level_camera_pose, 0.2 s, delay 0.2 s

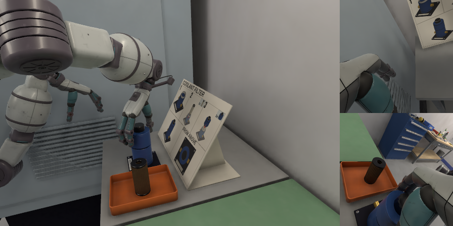R -139 355 708, -1 100 2, -57 1 -82, 93, tips 22 1 153, 29 114 155, 6 115 154. L -406 321 891, 0 100 0, -73 0 -68, 119, tips 21 14 152, 30 -130 154, 6 -130 154. Base. Camera 481, -3 36 93, 100 7 0
R465589427499600502443501418093t500500500i500500500m500500500 L398580473500600500427500432119t500500500i500500500m500500500 B500500500

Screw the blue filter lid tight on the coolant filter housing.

R465588427500600501525500403093
